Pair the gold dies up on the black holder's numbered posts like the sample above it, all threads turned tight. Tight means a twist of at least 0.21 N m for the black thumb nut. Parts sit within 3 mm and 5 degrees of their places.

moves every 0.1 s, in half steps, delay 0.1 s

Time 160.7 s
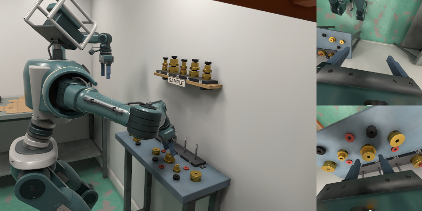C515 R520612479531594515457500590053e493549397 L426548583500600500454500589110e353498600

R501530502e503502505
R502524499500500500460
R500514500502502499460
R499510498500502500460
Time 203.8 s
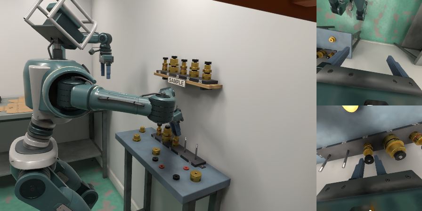C515 R530603512529594518449499586030e505548427 L426548583500600500454500589110e353497600

R525506513
R508504514
R474502500
R440500476
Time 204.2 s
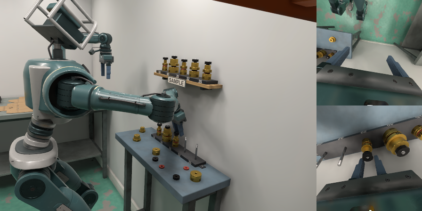C515 R531604514529594517450500586030e505548429 L426548583500600500454500589110e353497600

R444500466
R475500475
R523500500
R561500526
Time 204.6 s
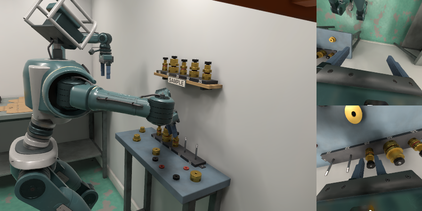C515 R525604509530594518449500586030e504548424 L425548583500600500454500589110e353497600

R554498535
R524498523
R477498500500500500500
R441500473
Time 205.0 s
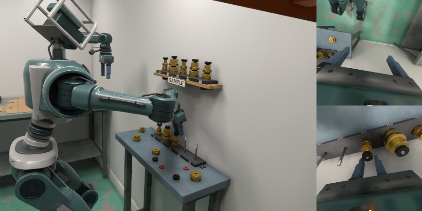C515 R531604514529594517449500586030e505548429 L426548583500600500454500589110e353497600

R444500466
R475500475
R523500500
R559502527
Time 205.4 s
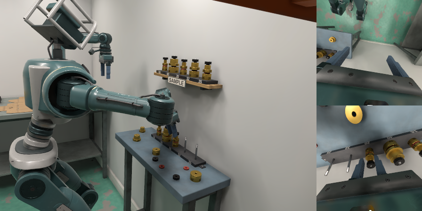C515 R525604509529594518449500586030e504548424 L425548583500600500454500589110e353497600

R554500535
R525500525
R478500499
R441498473
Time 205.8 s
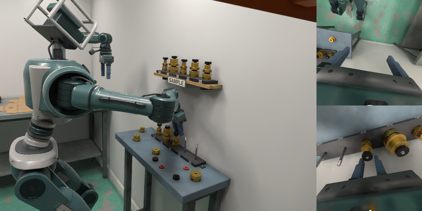C515 R531604514529594517449500586030e505548429 L426548583500600500454500589110e353497600

R444500466
R475500475
R523500500
R559500527
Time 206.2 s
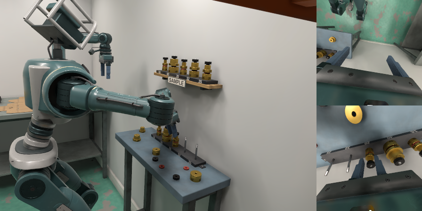C515 R525604509529594518449499586030e504548424 L425548583500600500454500589110e353497600

R554500535
R524500523
R476500499
R442498475
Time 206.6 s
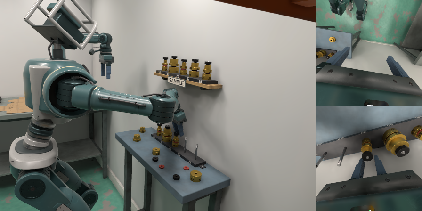C515 R532604514528594518449499586030e505548430 L426548583500600500454500589110e353497600

R445500468
R475500475
R522500498
R558500525
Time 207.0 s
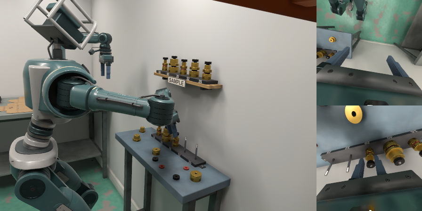C515 R525604509529594518449500586030e504548424 L425548583500600500454500589110e353497600

R554500535
R525500525
R478500499
R441500473
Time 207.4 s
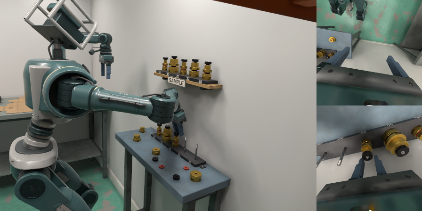C515 R532604514528594518449499586030e505549430 L426548583500600500454500589110e353497600

R444500466
R475500475
R523500500
R559502527
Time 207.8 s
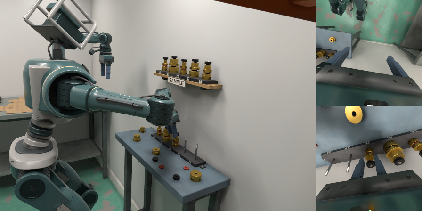C515 R525604509529594518449500586030e504549424 L426548583500600500454500589110e353497600

R554500535e507494538
R524500523
R477500500
R442500475
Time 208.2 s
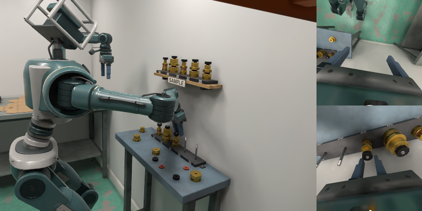C515 R532604514528594518449499586030e505548430 L426548583500600500454500589110e353497600

R440500471
hold
R492500498
hold
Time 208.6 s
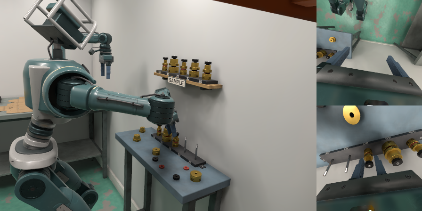C515 R524604510529594518449500586030e504548425 L426548583500600500454500589110e353497600

hold
R503500493
R509500488
R532500502
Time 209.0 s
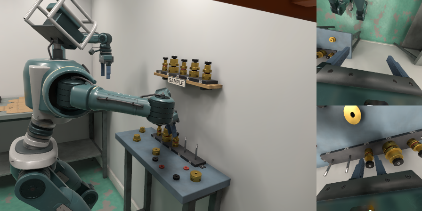C515 R525604509529594518449499586030e504548424 L426548583500600500454500589110e353497600

R559500527
R547500527501494497500
R506502506501486497500
R480500491500482500500
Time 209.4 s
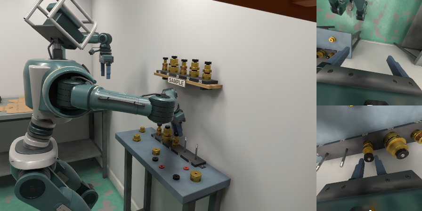C515 R531604513528594520444499583030e505548427 L426548584499600500454500589110e353497600

R484498493500482500500
R496498500500488500500
R498500501
hold
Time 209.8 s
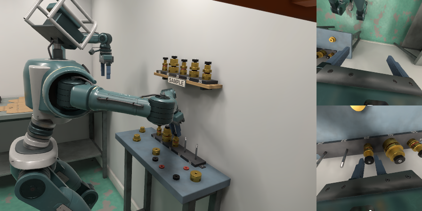C515 R529604512526594522437499578030e504548425 L426548583500600500454500589110e353497600

R500500500500500500470
hold
hold
hold
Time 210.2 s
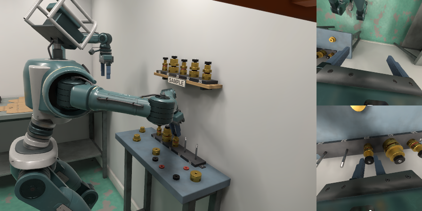C515 R529604512526594522437499578027e504548425 L426548583500600500454500589110e353497600

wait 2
R500500500500512500500
R500500500500524500500
R500500500500530500500
R500500500500532500500
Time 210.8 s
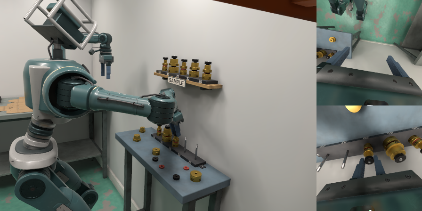C515 R529604512528594519446499584026e505548426 L426548583500600500454500589110e353497600

R500500500500532500500
R500500500500530500500
R500500500500532500500
R500500500500496500500
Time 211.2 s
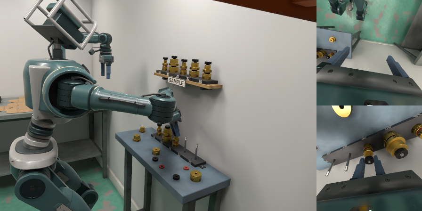C515 R529604512532594511468500595026e505548430 L426548583500600500454500589110e353497600

hold
hold
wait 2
R500500500500498500510
hold
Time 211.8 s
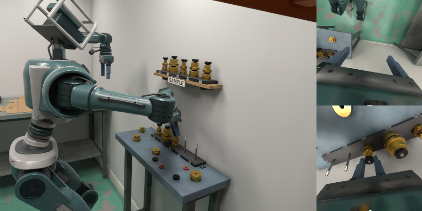C515 R529604512531594513462499593026e505548429 L426548583500600500454500589110e353497600

hold
hold
R497498499
R481478488
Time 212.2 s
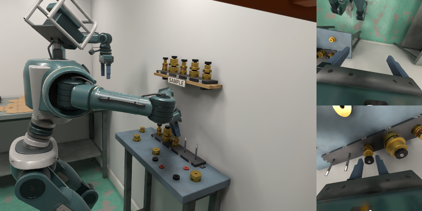C515 R529604512531594514461499592036e505548429 L426548583500600500454500589110e353497600

R463454474
R453442454500502500500
R457448437500504500522
R484476421500506500500
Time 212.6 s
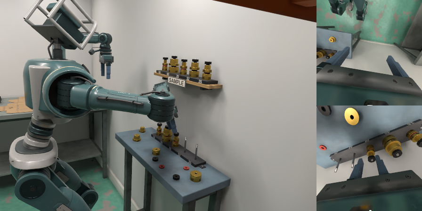C515 R522596506532594514462499592036e504545423 L426548583500600500454500589110e353497600

R516508408498506501500
R535532401498508501500
R542538404500508500500
R541540407500508500500
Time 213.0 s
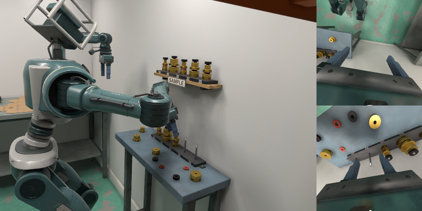C515 R525596485532594512467500594058e496545402 L426548583500600500454500589110e353497600

R544540407498508501500
R544540407498508501500
R544538407500508500500
R544538407502508499500
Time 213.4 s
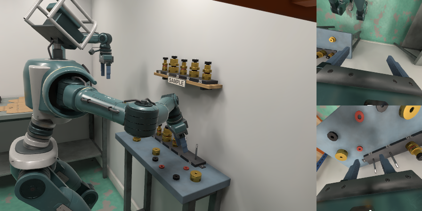C515 R533604468532594510472500596058e490546392 L426548583500600500454500589110e353497600

R543538410500508500500
R538534420500506500500
R529526437500506500500
R516514462
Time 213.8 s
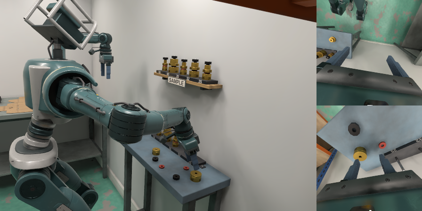C515 R543612448533594509477499597058e481547382 L426548583500600500454500589110e353497600

hold
hold
hold
hold
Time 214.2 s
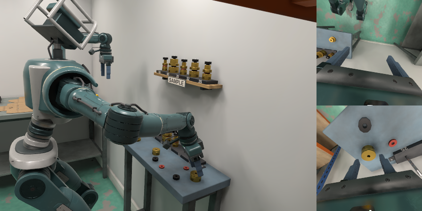C515 R544613445533594508478499598058e480547382 L426548583500600500454500589110e353497600

hold
hold
R499500503
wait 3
R499512498
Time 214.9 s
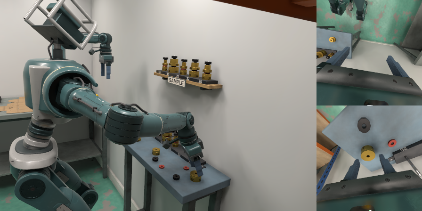C515 R544613445533594508478499598058e481547382 L426548583500600500454500589110e353497600

R499524498500498500500
R499528498
R500522500500500500460
R500514500499502498460
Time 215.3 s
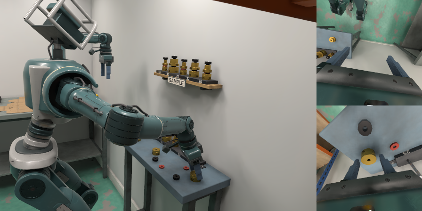C515 R544618445533594508478499597052e481548382 L426548583500600500454500589110e353497600

R500508500499502498460
R498504501500502500460
R498504501501500502490
R498504501501500502490
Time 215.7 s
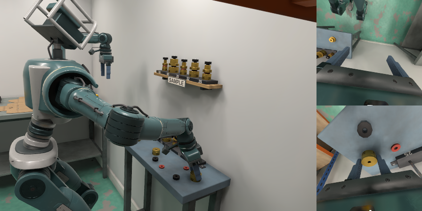C515 R544619445534594507479500598043e481548383 L426548583500600500454500589110e353497600

R500504500500500500490
hold
hold
R497472511500498500500
R497442525500494500500
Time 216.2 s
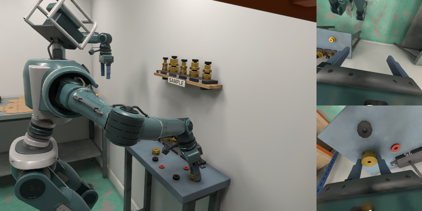C515 R544619445534594507479500598043e481548382 L426548583500600500454500589110e353497600

R493428554500490500500e519484516
R487438578500484500500
R485444594500482500500
R483450598500482500500
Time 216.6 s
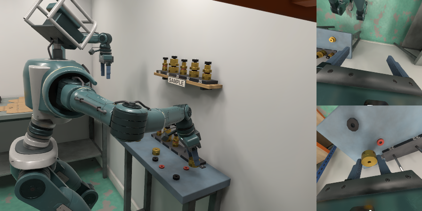C515 R542605458533594510470500595043e487545388 L426548583500600500454500589110e353497600

R483450598500482500500
R483452598500482500500
R489462601500482500500
R495476599500482500500e542490575 Le500500500
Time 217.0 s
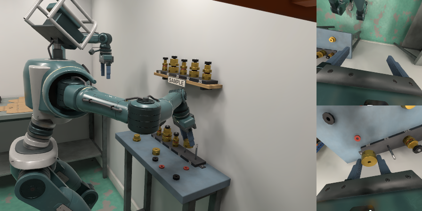C515 R538596476531594514459500591043e494545397 L426548583500600500454500589110e353497600

R504494587500484500500
R510506566500488500500
R509510537
hold
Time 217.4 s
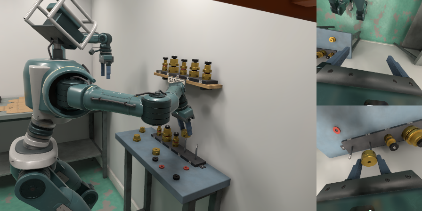C515 R538594494529594517449500586043e501544412 L426548583500600500454500589110e353497600

hold
hold
R500500500
hold
R500506500
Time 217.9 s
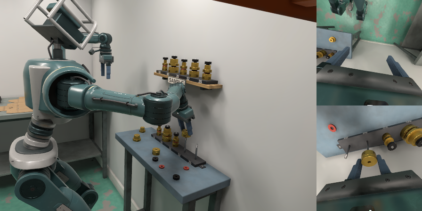C515 R539594496529594517449500586043e502544413 L426548583500600500454500589110e353497600

R500516500
R500530500
R500538500
R500548500
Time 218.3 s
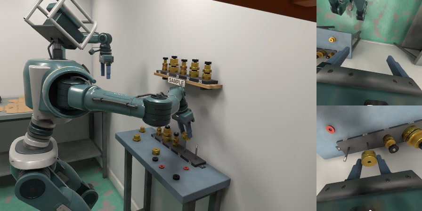C515 R539599496529594517449500586043e502545413 L426548583500600500454500589110e353497600

R500562500
R500566500
R500560500
R500542500
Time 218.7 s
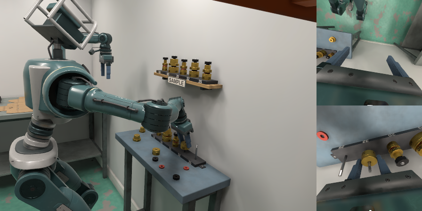C515 R539613496529594517449500586043e501552414 L426548583500600500454500589110e353497600

R500520500
hold
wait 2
R500500500501500502510
R500500500501500502509
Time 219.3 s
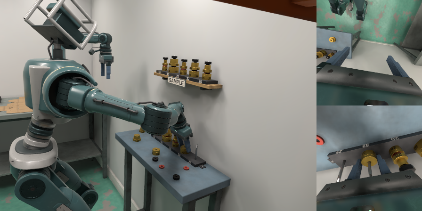C515 R539615496529594518449500586043e501553414 L426548583500600500454500589110e353497600

R500500500500500500500
hold
R496498498
R480482487
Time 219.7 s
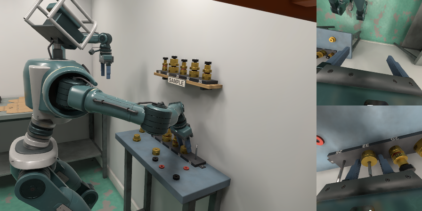C515 R539616496529594518449500586052e501553414 L426548583500600500454500589110e353497600

R462468472500502500485
R444468455500504500500
R436480441500506500500
R436498431500508500500
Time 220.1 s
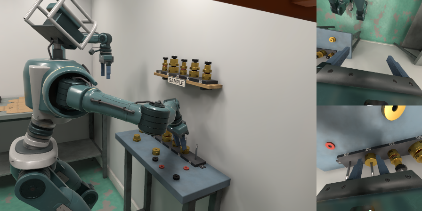C515 R532610490529594517450500586037e499550407 L426548583500600500454500589110e353497600

R441516426500510500500
R444526424498512501500
R446528428499512503500
R455526438501510502500
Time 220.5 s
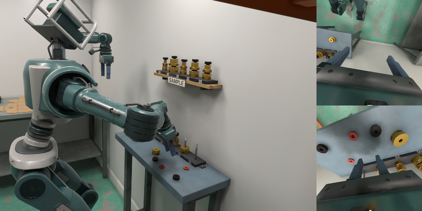C515 R519612475531594515456500590037e490550393 L426548583500600500454500589110e353497600

R465520451500506500500
R482510474
R493504493
hold
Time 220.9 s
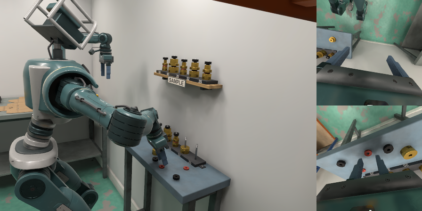C515 R512616464532594514460500592037e482549384 L426548583500600500454500589110e353497600

R500500500
R500502500
R500512500
R498524501
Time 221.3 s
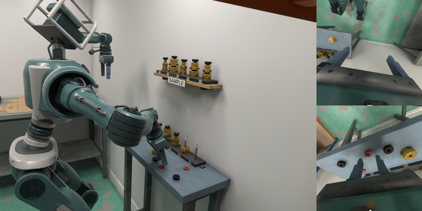C515 R512617464532594514460500592037e482549384 L426548583500600500454500589110e353497600

R500526500500498500500
R500520500
R500510500
R500502500500500500463
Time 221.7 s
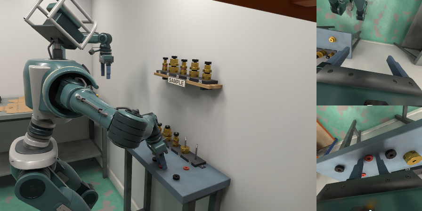C515 R512622464531594514460500592037e483550385 L426548583500600500454500589110e353497600

R500500500500502500500
hold
hold
hold
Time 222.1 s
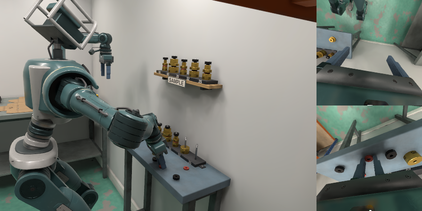C515 R512622464532594514460500592023e483551385 L426548583500600500454500589110e353497600

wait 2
R506472506
R515444512500498500500e507480503
R535434526500496500500
R550440540500494500500
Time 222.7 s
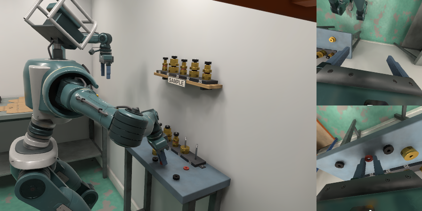C515 R513616466531594514460500592023e483549385 L426548583500600500454500589110e353497600

R561444549500492500500
R565448552500492500500
R566448553500492500500
R564452554500492500500
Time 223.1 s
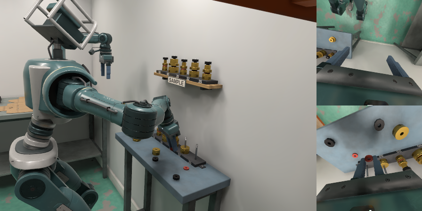C515 R525604475530594515455500589023e491547393 L426548583500600500454500589110e353497600

R559462562500494500500
R550478570500494500500
R534496566501494497500
R519508554501494497500e520496548
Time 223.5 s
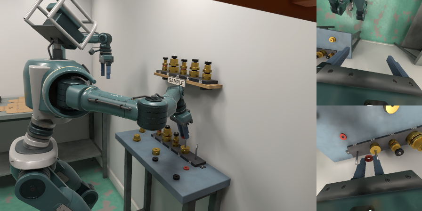C515 R537596489528594517451499587023e499545407 L426548583500600500454500589110e353497600

R507510531e511498529
hold
hold
hold
